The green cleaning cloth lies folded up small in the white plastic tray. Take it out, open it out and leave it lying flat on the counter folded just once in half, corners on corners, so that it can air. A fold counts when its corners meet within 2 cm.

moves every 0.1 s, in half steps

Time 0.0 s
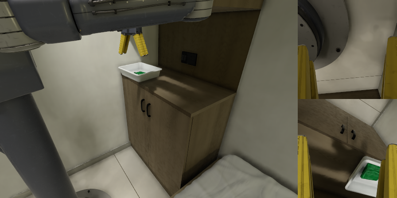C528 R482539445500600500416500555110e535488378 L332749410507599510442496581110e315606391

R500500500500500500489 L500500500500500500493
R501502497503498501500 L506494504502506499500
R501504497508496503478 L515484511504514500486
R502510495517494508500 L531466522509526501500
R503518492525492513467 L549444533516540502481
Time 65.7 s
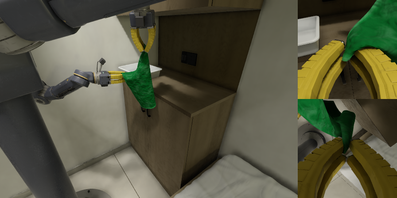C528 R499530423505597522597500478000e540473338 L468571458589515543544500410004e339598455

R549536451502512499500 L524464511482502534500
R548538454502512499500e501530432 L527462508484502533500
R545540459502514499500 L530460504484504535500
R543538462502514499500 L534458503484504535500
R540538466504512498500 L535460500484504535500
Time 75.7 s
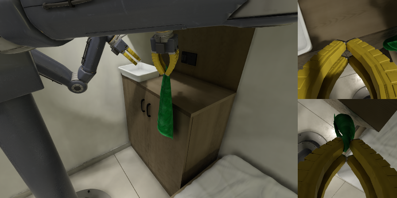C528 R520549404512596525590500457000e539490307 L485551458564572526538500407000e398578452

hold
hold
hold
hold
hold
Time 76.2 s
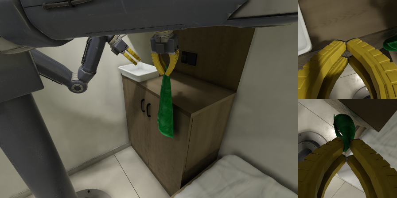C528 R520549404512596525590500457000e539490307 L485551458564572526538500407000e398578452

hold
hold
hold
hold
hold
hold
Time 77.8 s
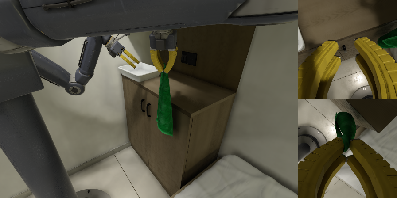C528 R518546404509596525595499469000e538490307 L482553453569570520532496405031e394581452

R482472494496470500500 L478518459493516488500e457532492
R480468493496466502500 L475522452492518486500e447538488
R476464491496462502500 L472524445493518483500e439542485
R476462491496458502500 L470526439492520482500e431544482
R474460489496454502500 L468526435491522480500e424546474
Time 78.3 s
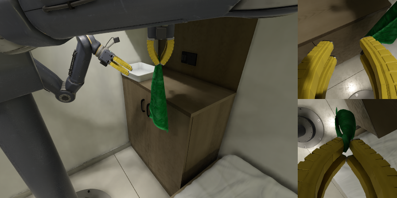C528 R512537401500597523600499503000e538487306 L475559439580560503514486402041e379591448

R473460492496454502500 L470526435491522480500e421544468
R473458492498454501500 L474528433493520479500e418542461
R472458490501454502500 L473528431492520477500e417540457
R474458489502454504500 L475526430492520477500e415536454
R475460491502456504500 L477526431494518476500e417530453
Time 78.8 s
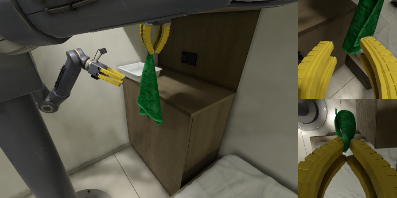C528 R505525399489597521589501545000e538484306 L468566421589542484493479403041e357602437

R477464492501460502500 L481524436494516476500e423524457
R479468492503464501500 L484520442495514478500
R482472494503468503500 L486518452497512482500e440508491
R484476494502474504500 L487516455496510485500e449500513
R488480497501480502500 L490512465496508486500e458498520
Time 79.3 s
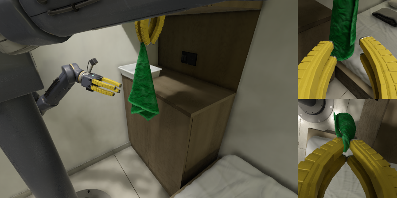C528 R500517397481596519572501569000e538482307 L464571407593526473478478405041e340606432

R490486498503484501500 L491510473498506490500e470496515
R493490499503488501500 L495508483499504494500e481496517
R495494498501492502500 L497504488498502496500e488496518
hold
hold
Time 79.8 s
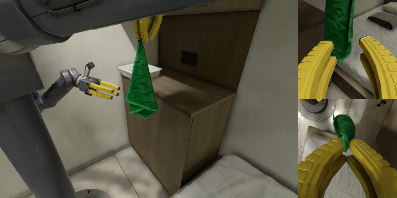C528 R498516397479596518566500575000e538481307 L462572403593521471475478406041e336605435

L500500500
hold
hold
hold
hold
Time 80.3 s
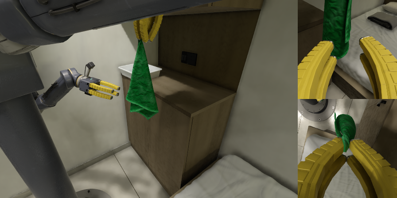C528 R498516397479596518567500575000e538481307 L462572403593521471475478406041e336605435

hold
hold
hold
hold
hold
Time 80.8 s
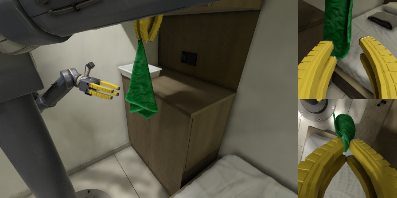C528 R498516397479596518567500575000e538481307 L462572403593521471475478406041e336605435

hold
hold
hold
hold
hold
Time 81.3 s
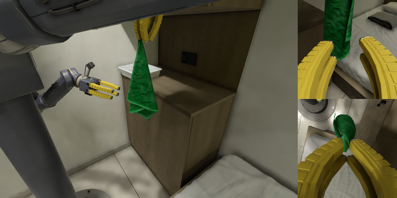C528 R498516397479596518567500575000e538481307 L462572403593521471475478406041e336605435

hold
hold
hold
hold
hold
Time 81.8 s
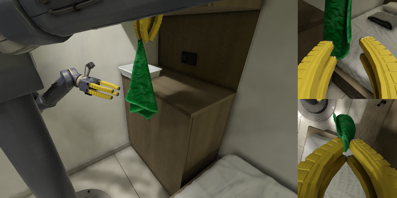C528 R498516397479596518567500575000e538481307 L462572403593521471475478406041e336605435

hold
hold
hold
hold
hold
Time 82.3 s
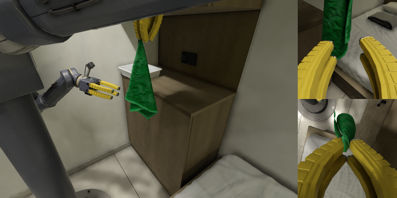C528 R498516397479596518567500575000e538481307 L462572403593521471475478406041e336605435

hold
hold
hold
hold
hold
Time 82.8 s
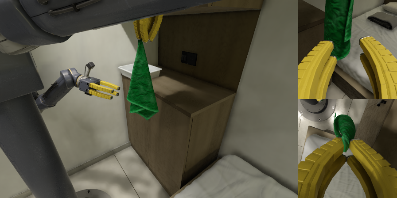C528 R498516397479596518567500575000e538481307 L462572403593521471475478406041e336605435

hold
hold
hold
hold
hold
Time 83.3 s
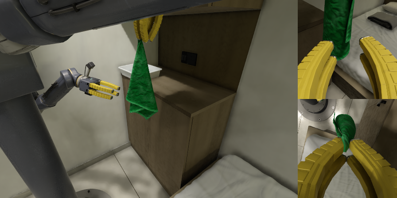C528 R498516397479596518567500575000e538481307 L462572403593521471475478406041e336605435

hold
hold
hold
hold
hold
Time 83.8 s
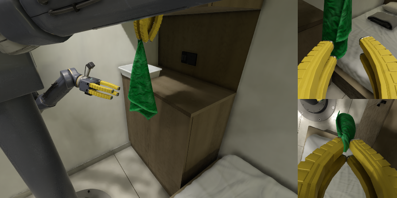C528 R498516397479596518567500575000e538481307 L462572403593521471475478406041e336605435

hold
hold
hold
hold
hold
hold
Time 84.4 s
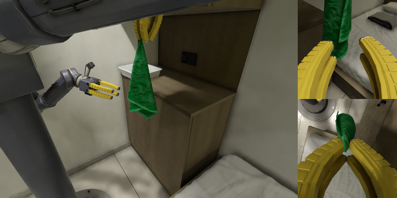C528 R498516397479596518567500575000e538481307 L462572403593521471475478406041e336605435

hold
hold
hold
hold
hold
L511504495500502500500e510496518
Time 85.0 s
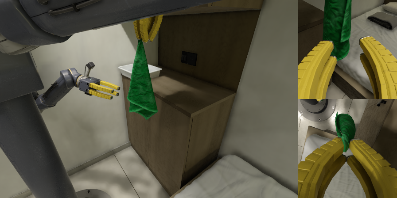C528 R498516397479596518567500575000e538481307 L463572403593521470475478406041e336605435

L526510489e522490532
L540516483500502500500e539486540
L548518475500504500496e546490526
L550518474500504500500e547494508
L548518475500504500500e544494507
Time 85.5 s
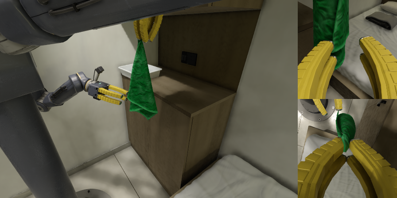C528 R498516397479596518567500575000e538481307 L474577397592521468472478406040e345603442

L535512481500504500500
L521506482500504500489
L511502485500504500500
L508504483500504500500
L506504489500504500500
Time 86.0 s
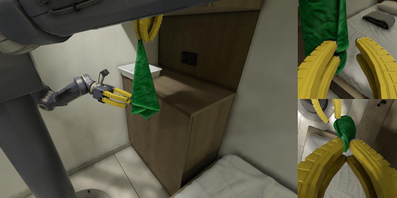C528 R498516397479596518567500575000e538481307 L479579393591521464469478408029e352602442

L505500491
hold
hold
hold
L500500500
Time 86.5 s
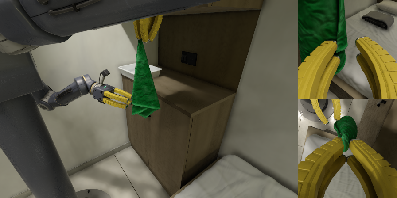C528 R498516397479596518567500575000e538481307 L480578392591521464468478408029e353602442

hold
hold
hold
hold
hold
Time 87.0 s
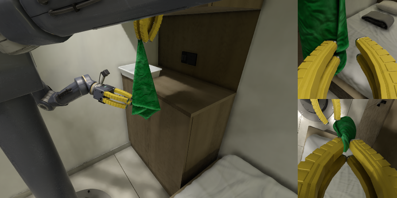C528 R498516397479596518567500575000e538481307 L480578392591521464468478408029e353602442

hold
hold
hold
hold
hold
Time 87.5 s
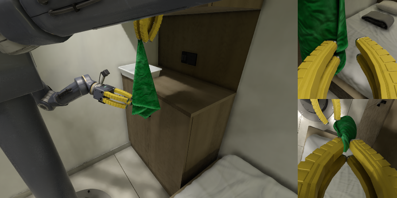C528 R498516397479596518567500575000e538481307 L480578392591521464468478408029e353602442

hold
hold
hold
hold
hold
hold
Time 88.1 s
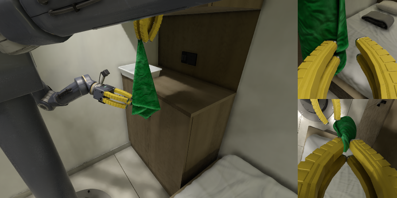C528 R498516397479596518567500575000e538481307 L480578392591521464468478408029e353602442

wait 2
L498500501
L495500504500500500503
L490500507
L487500510
L483502512
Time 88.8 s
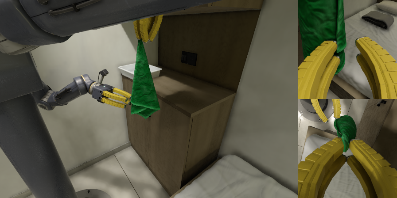C528 R498516397479596518567500575000e538481307 L478578393591521464468478408029e351601444

L484502513500500500508
L484500513e482498510
L484500513500500500503e482498510
L487502514e483498512
L488502514e486496513
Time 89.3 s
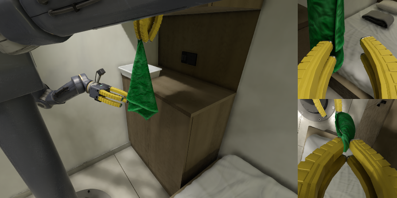C528 R498516397479596518567500575000e538481307 L473579397591521464468478408043e346601447

L490500513e487496514
L490500513e488496514
L493500509e491496510
L496500506e496498506
Le499500503
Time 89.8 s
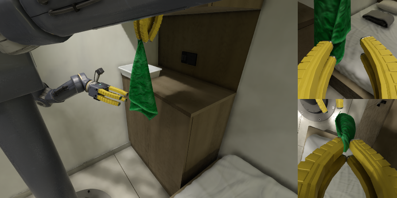C528 R498516397479596518567500575000e538481307 L471579400591521464468478408043e344600450

hold
hold
hold
hold
hold
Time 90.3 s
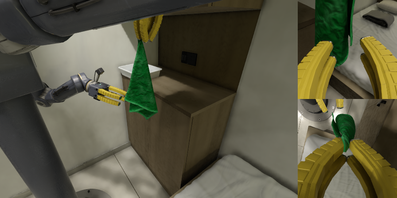C528 R498516397479596518567500575000e538481307 L471579400591521464468478408043e344600450

hold
hold
hold
hold
hold
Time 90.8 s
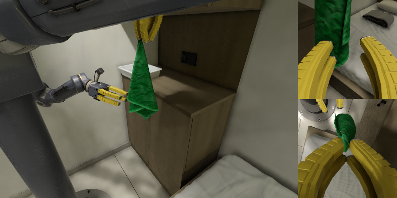C528 R498516397479596518567500575000e538481307 L471579400591521464468478408043e344600450

hold
hold
hold
hold
hold
